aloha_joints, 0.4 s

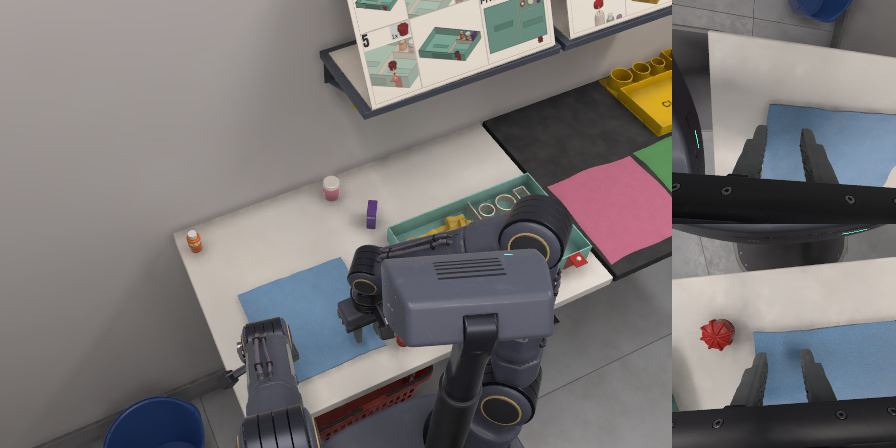R joints -41 19 -4 121 -18 53 50, 306 -49 52, 0 0 -100, 1 100 0, 33. L joints -122 19 -108 136 0 41 -76, 295 151 67, 21 -7 -98, 98 4 20, 33. Torso joints 406. Base. Camera -293 269 1274, 57 -24 -79, -42 -91 -2
[-2.127, 0.327, -1.890, 2.382, -0.008, 0.722, -1.322, 0.30, -0.720, 0.337, -0.071, 2.115, -0.312, 0.930, 0.875, 0.30, 0.406, 0.000, 0.000, 0.000]

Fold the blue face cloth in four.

[-2.053, 0.355, -1.797, 2.353, 0.017, 0.752, -1.225, 0.30, -0.695, 0.355, -0.077, 2.058, -0.309, 0.961, 0.834, 0.32, 0.406, 0.000, 0.000, 0.000]
